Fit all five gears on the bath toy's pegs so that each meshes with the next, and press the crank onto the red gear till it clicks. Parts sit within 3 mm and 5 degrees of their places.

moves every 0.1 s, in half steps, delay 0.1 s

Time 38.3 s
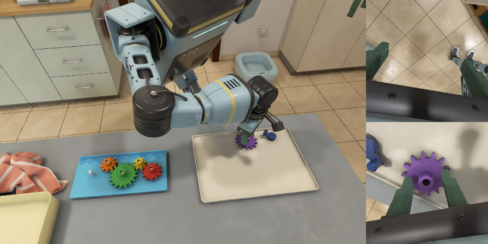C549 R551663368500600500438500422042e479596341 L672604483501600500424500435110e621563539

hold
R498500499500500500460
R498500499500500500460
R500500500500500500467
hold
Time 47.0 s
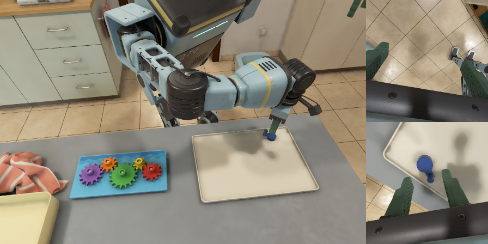C549 R574653372500600500448500415045e501591350 L672604483501600500424500435110e621563539

hold
hold
hold
hold
R498520499
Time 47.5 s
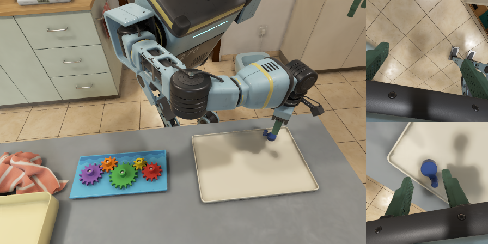C549 R575654372501600500449500414045e501591350 L672604483501600500424500435110e621563539

R494540500
R494552500501500503500
R496550499
R498542499
R500530500
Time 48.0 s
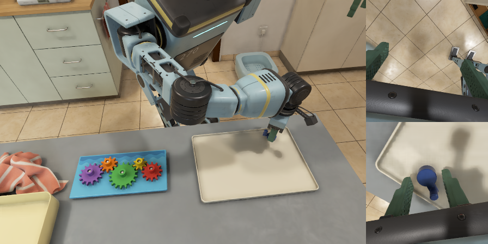C549 R574664372500600500449500414045e501597350 L672604483501600500424500435110e621563539

R500514500
R500504500
R500500500
R500500500500500500460
R500500500500500500460
R500500500500500500460
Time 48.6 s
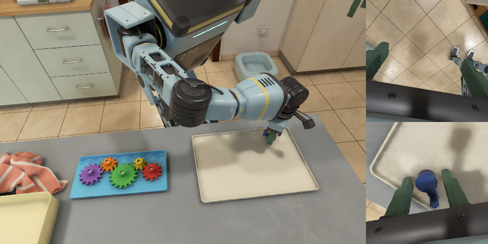C549 R574667372500600500449500414041e501599350 L672604483501600500424500435110e621563539

hold
hold
hold
R500474500e499478497
R498448499
R484424496
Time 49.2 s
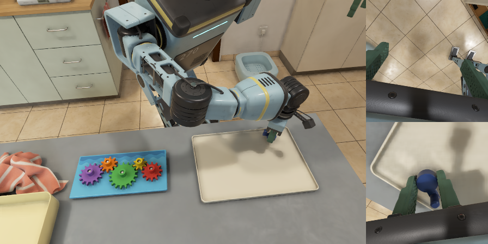C549 R574665372500600500449500414030e501597350 L672604483501600500424500435110e621563539

R467418492
R437446481
R410480472
R397498467
R395500468
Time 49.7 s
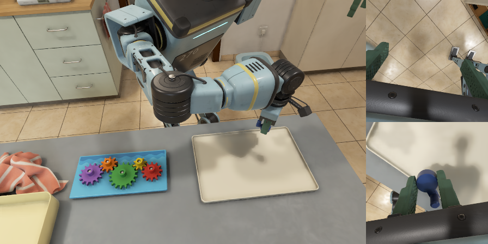C549 R561650368500600500449500414030e488589344 L672604483501600500424500435110e621564539

R396502469e394494476
R396502469
R397502467
R395504466
R397502467
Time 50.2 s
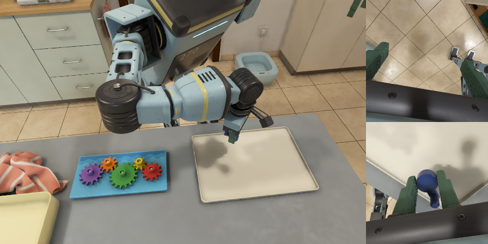C549 R533650359500600500449500414030e459589338 L672604483501600500424500435110e621563539

R398502470
R398500470e392504523
R397500467e388504532
R397500467500500500500e390508541
R397500467
